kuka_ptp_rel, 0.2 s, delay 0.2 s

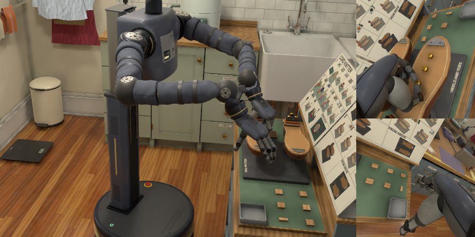R joints 72 64 -65 82 69 -62 21, 633 -438 229, 0 0 -100, 100 -5 0, 96, tips 15 -12 123, 21 106 124, 4 106 125, -13 107 122, -28 104 102. L joints 76 2 -88 76 45 -66 58, 587 -128 139, 0 0 -100, -92 39 0, 2, tips 18 -32 107, 19 -55 109, 7 -44 65, -10 -42 58, -21 -41 53. Torso joints 709. Base. Camera 877 -1618 923, -36 82 -44, 91 41 3

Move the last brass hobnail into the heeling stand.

L: GRIP(13.5)
L: SET_thumb({thumb_x -1.0, thumb_y 6.8, thumb_z -0.3})
L: SET_index({index_x -1.0, index_y -9.8, index_z -0.1})
L: SET_middle({middle_x 0.0, middle_y 0.0, middle_z 2.2})
L: SET_ring({ring_x 0.1, ring_y 1.2, ring_z 0.8})
L: SET_little({little_x -0.3, little_y 0.0, little_z 1.0})
